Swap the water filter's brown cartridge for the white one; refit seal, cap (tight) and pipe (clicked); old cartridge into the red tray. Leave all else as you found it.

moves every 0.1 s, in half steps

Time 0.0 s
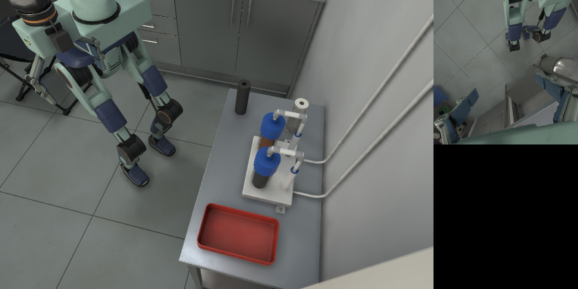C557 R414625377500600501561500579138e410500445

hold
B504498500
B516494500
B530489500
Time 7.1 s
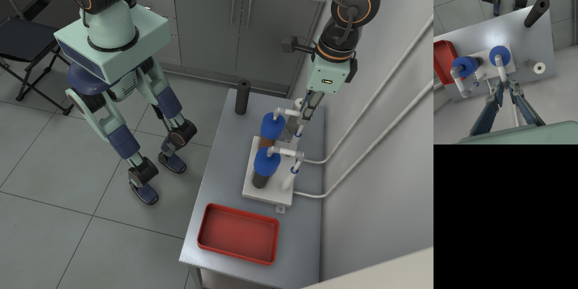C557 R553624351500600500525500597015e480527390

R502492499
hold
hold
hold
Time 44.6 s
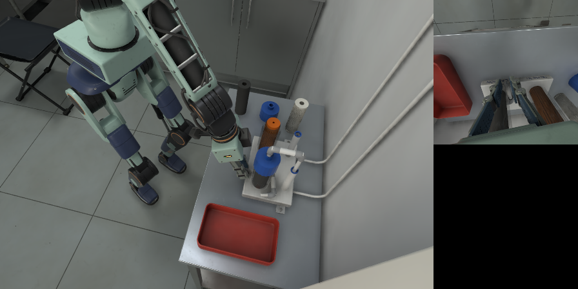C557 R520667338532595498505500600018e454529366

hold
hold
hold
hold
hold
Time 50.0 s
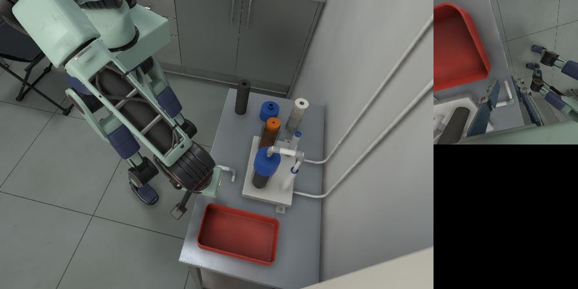C557 R493671325507596527403500525044e435548347

R502502499500500500528
hold
hold
R498492501
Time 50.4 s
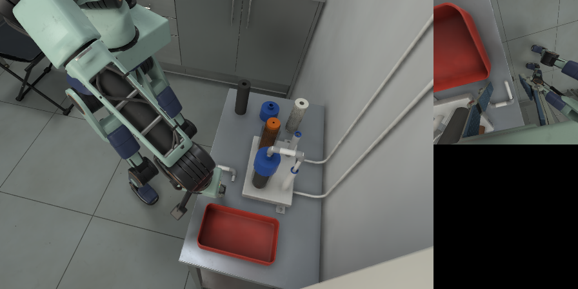C557 R494671325507596527403500525072e435548347

R500478500
R501452502497494499500
R504426502493482497500
R514408510491470494500
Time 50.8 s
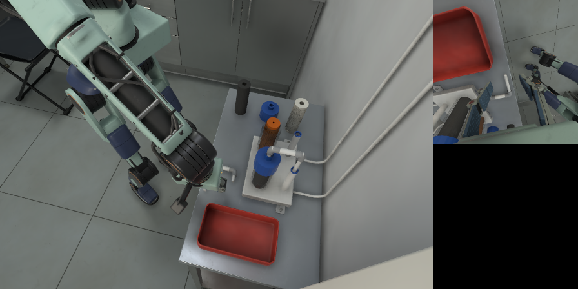C557 R494661325507597525402502519072e433541351

R529404522488462493500
R546408532487458494500
R559424542489456495500e517464532
R572436550489456495500e527474526
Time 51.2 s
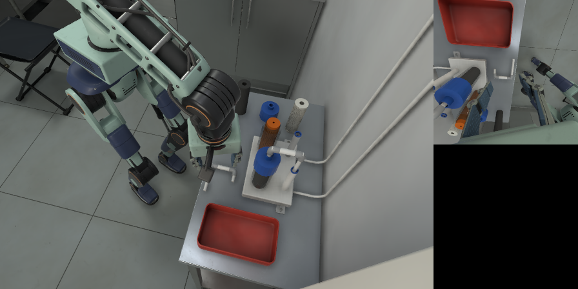C557 R503641331505598517401507487072e434530360

R577448554489460498500e536480524
R582450558489466498500
R584452557490478499500
R581456557491486501500
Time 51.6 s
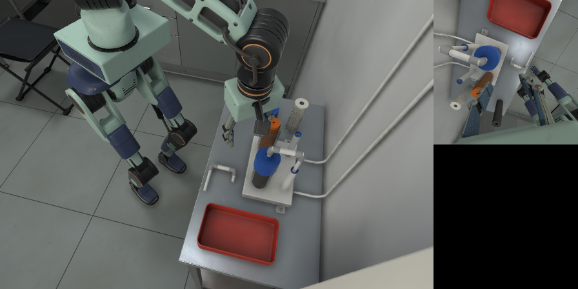C557 R521630343503600509407506463072e444526366

R580456555491488501500
R572470550491488501500
R554496538491490501500
R536528524493492500500
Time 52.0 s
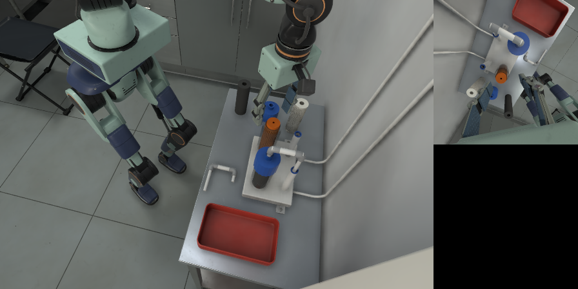C557 R536624354500600502411501454072e455525371

R518554512496492501500
R505560504
R500550500499498498500
R499528498
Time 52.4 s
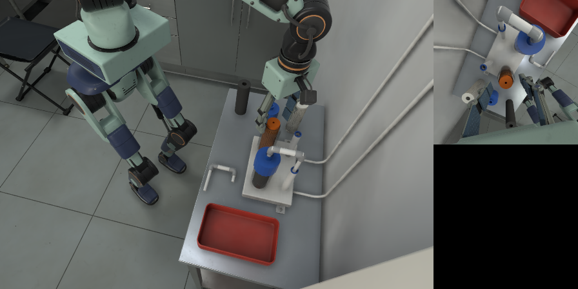C557 R538636356500600500413500451072e460529369

R500512500
hold
hold
hold
hold
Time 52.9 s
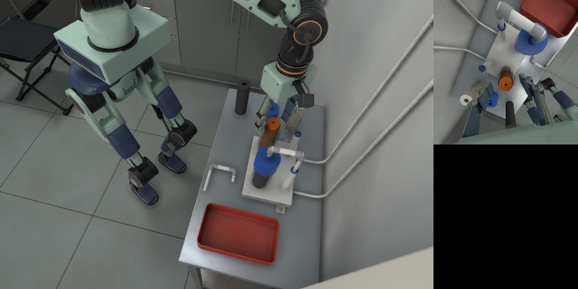C557 R538637356500600500413500451072e460529369

R500500500500500500460
R500500500500500500460
R500500500500500500460
R500500500500500500460
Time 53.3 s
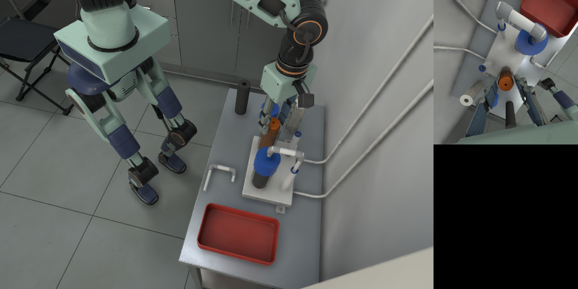C557 R538637356500600500413500451041e460529369

R500500500500500500460
R500500500500500500463
R500498500
R500484500
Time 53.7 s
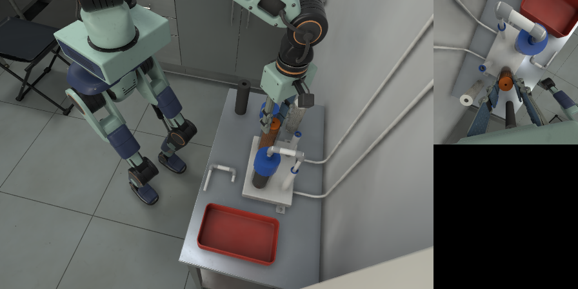C557 R538637356500600500413500451037e460529369

R500466500
R500436500
R500410500
R498398501
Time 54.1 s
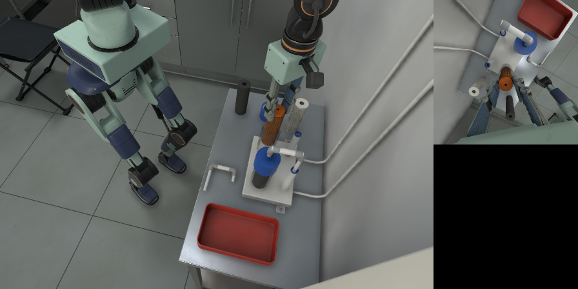C557 R538621356501600500413501451037e457525372

R498390501
R499390498
R497392492
R490398478
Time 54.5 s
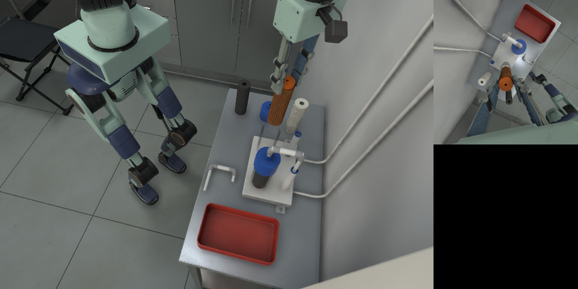C557 R538597354501600500413501451037e453519378

R479410461
R468438437e486504486
R459466417
R453496404
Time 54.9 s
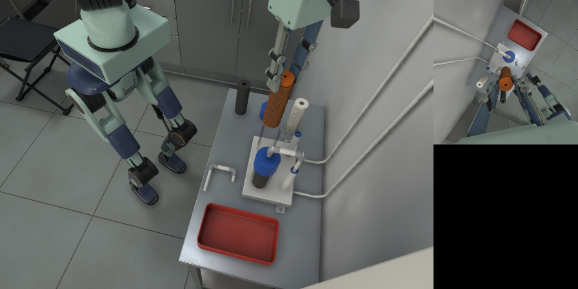C557 R530586340501600500413501451037e450519376

R452514402
R454526406
R453530404
R454538406
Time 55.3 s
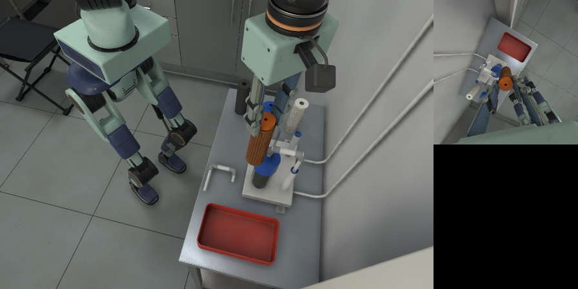C557 R520591319500600501413501451037e447524368

R456546412
R459560421
R465572430
R470586441498500501500
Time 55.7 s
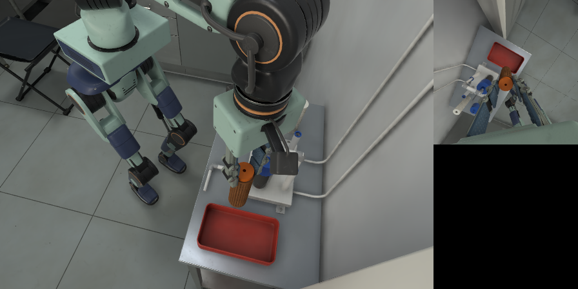C557 R511606302500600501413501451037e445532360

R479592454
R484598469e489536469
R489594481e489534473
R496570491
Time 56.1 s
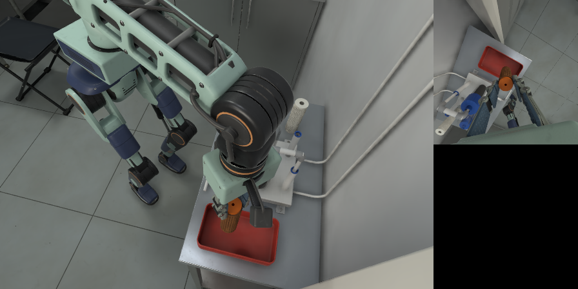C557 R508626296500600500413500451037e443540353

R499544498
R500518500
R500504500
hold
hold
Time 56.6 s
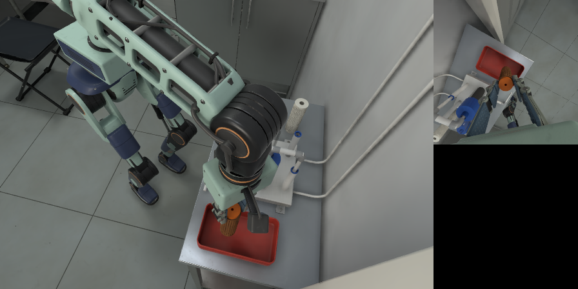C557 R508630296500600500413500451037e443542352

R500512500
R500526500
R500542500
R500550500
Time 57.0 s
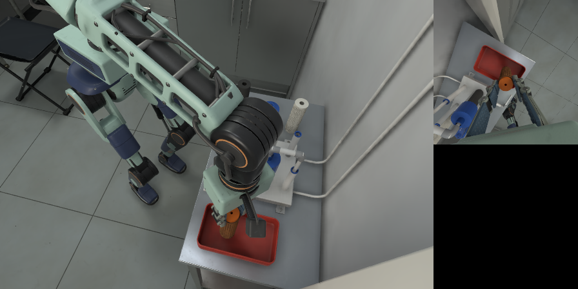C557 R508637296500600500413500451037e443544351

R500542500
R500526500
R498512501
R500504500
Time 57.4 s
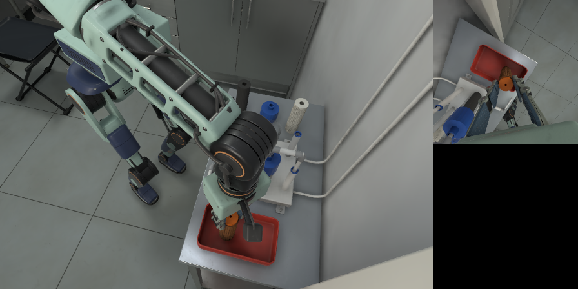C557 R508642296500600500413500451037e443546350

R500502500
hold
R500502500500500500521
hold
hold
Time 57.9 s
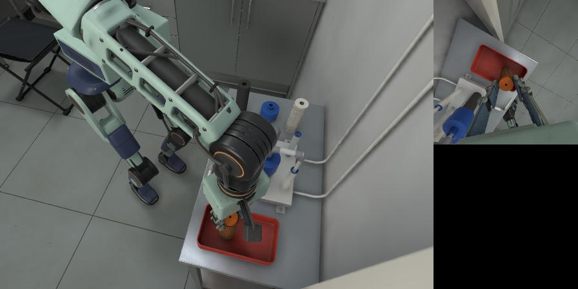C557 R508642296500600500413500451044e443546350

hold
hold
hold
R500498500
R500486500
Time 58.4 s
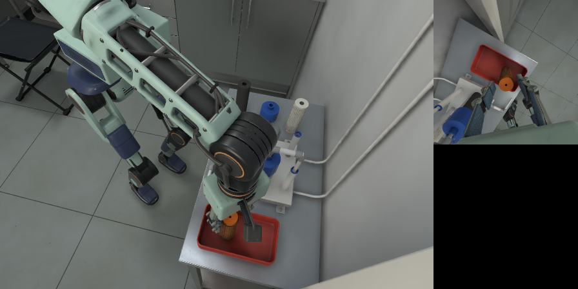C557 R508642296500600500413500451058e443546350

R500468500
R501440502
R504418507
R512408518
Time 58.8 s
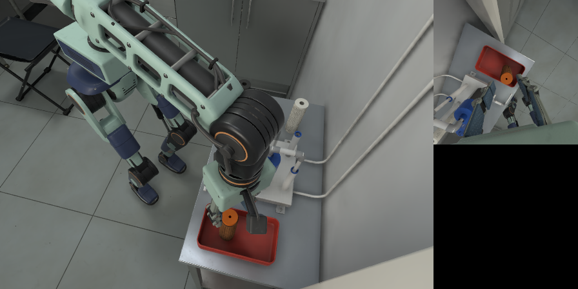C557 R508630296500600500413500451058e443541353

R523408535
R538428557
R548454572e513470527
R554480582
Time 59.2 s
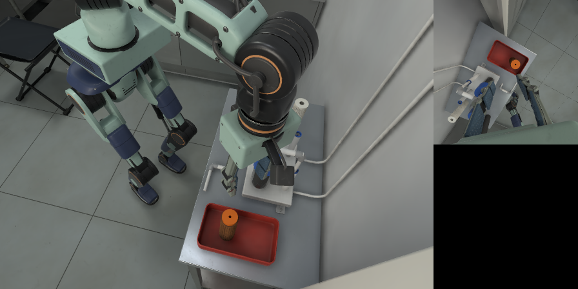C557 R516614307500600500413500451058e445533359

R558498587
R559510588
R556514588
R556514588
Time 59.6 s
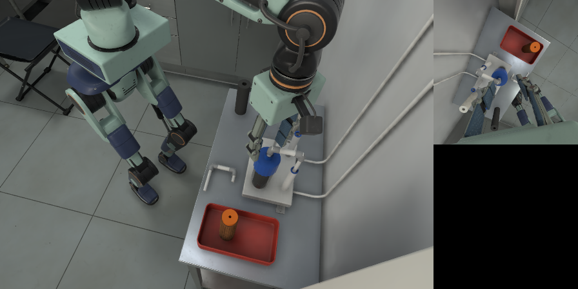C557 R528615326500600500413500451058e451529365

R560514590
R560516590
R558516587
R556514588
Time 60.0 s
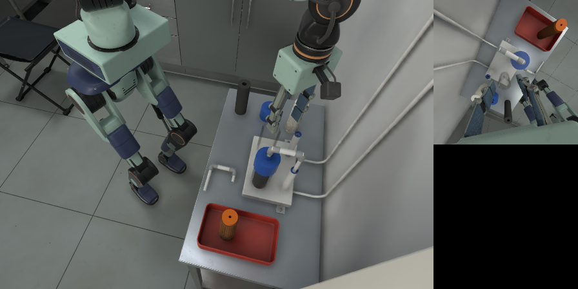C557 R541619346500600500413500451058e459528370

R556514588e540508517
R558516587
R557518585
R557524585
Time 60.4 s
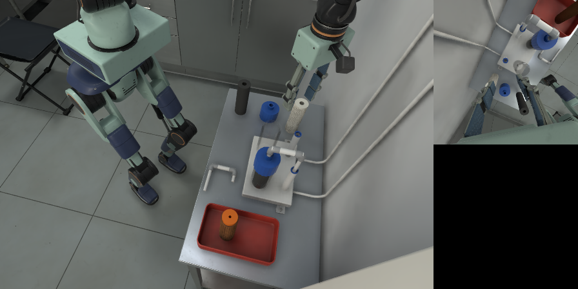C557 R554622365500600500413499451058e469530374

R552532578
R540552560
R526564538
R513558520
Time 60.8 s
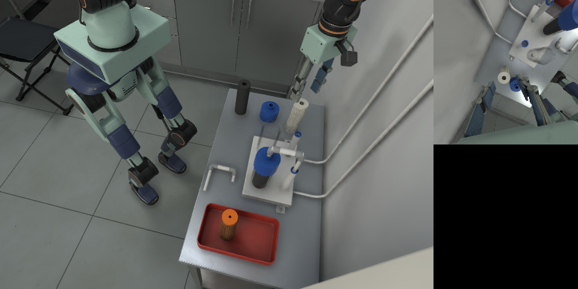C557 R563633378500600500413499451058e480536378

R504540507
R501520502
hold
hold
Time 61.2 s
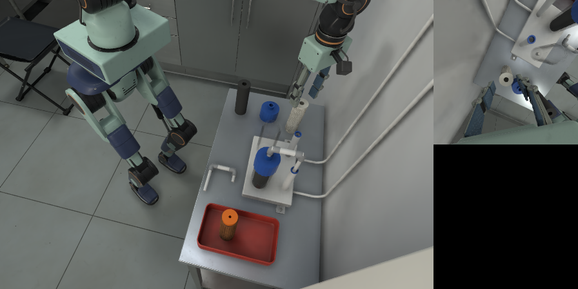C557 R563638379500600500413500451058e481538377

hold
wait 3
R499508498
R499518498
R499522498
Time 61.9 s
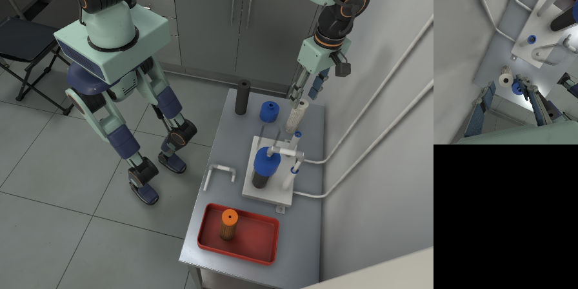C557 R563640379500600500413500451058e481538377

R499520498
R499512498
hold
hold
hold
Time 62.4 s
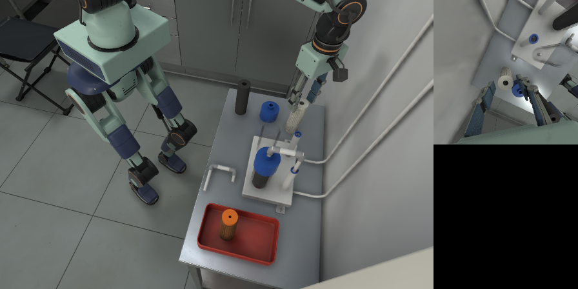C557 R563643379500600500413500451058e482539377

hold
R500500500500500500460
R500500500500500500460
R500500500500500500460
R500500500500500500460
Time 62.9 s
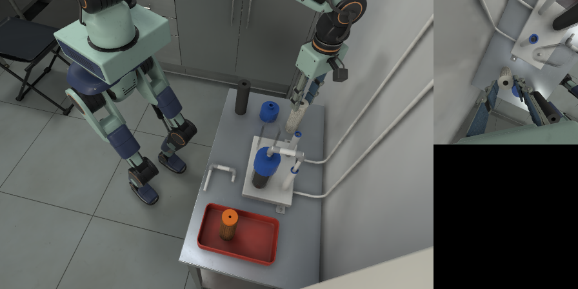C557 R563643379500600500413500451038e482539377

R500500500500500500462
hold
R500492500
R500476500
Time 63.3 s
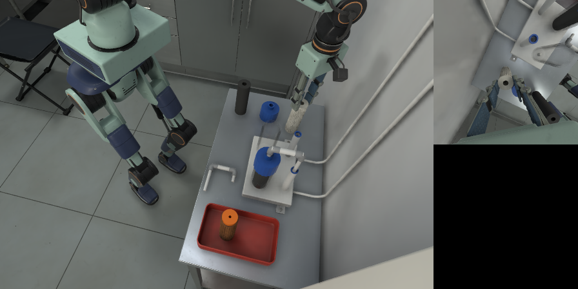C557 R563642379500600500413500451037e482539377

R499450498
R494422494
R484404487e466464503
R473398477
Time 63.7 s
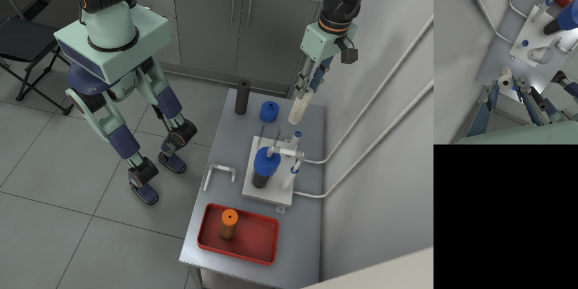C557 R562627377501600500413500451037e477533378

R460408462
R449420452
R438432443
R432446437
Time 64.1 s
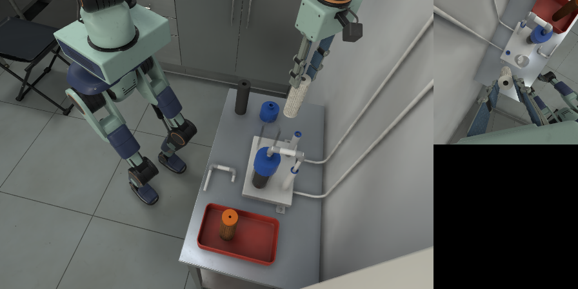C557 R551608367501600500413501451037e464524378

R435464438
R446484447
R463502467
R482520483
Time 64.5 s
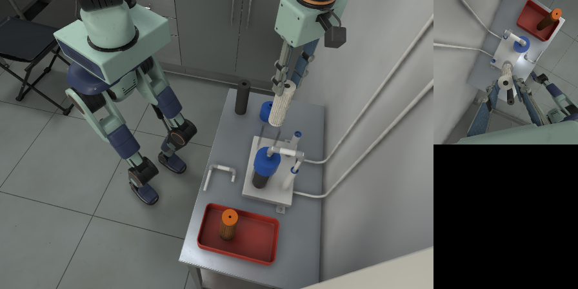C557 R539604357501600500413501451037e454520377

R493522493
R498512497
R500502500
hold
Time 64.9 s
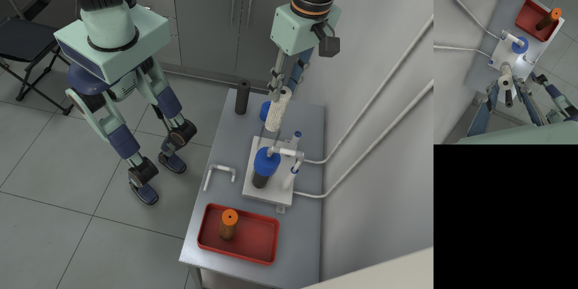C557 R538607356500600500413500451037e454520376

hold
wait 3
R500508500
R500518500
R500528500
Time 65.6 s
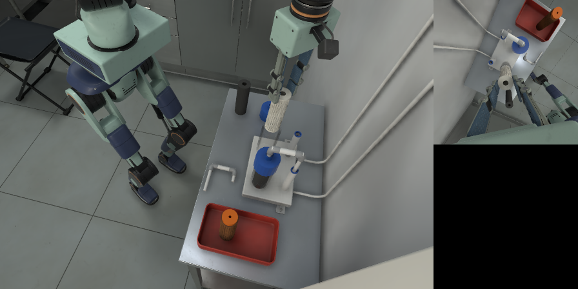C557 R538609356500600500413500451037e454521376

R500534500
R502550499
R500568500
R500578500
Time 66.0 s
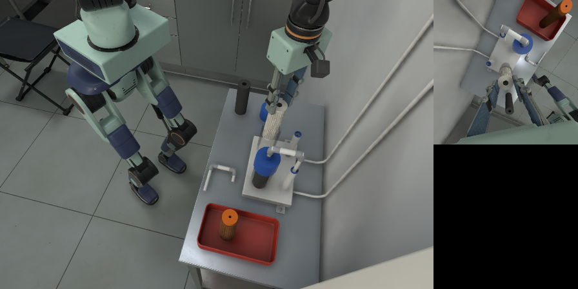C557 R538620356500600500413500451037e456523373

R500578500e512528475
R500562500
R500544500
R500532500
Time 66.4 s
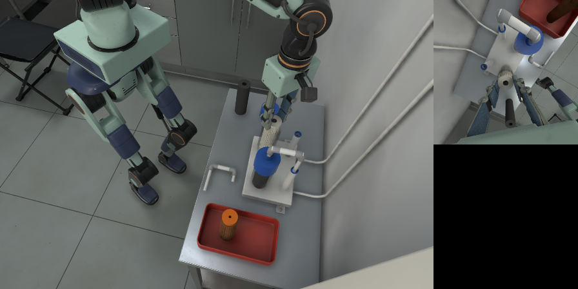C557 R538634356500600500413500451037e459528369

R500524500
R498514501
R500504500
hold
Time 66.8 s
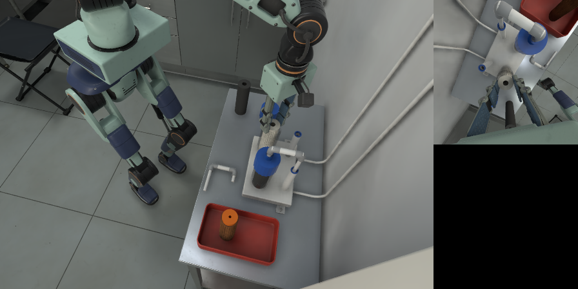C557 R538637356500600500413500451037e460529368

hold
R500502500500500500516
hold
hold
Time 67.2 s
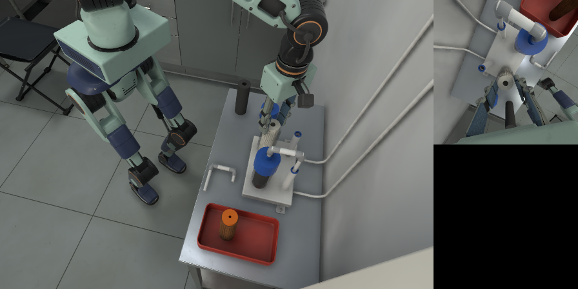C557 R538638356500600500413500451051e460530368

hold
hold
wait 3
R500486500
R499468498
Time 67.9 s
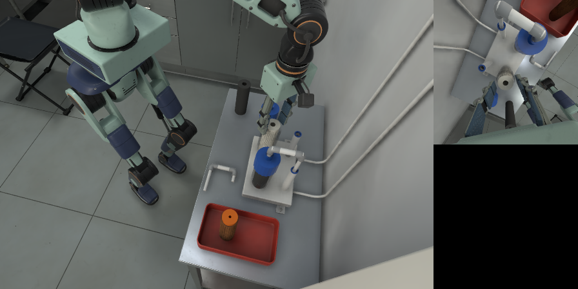C557 R538636356500600500413500451054e460529369

R497442495
R494422487
R486418471
R474430450
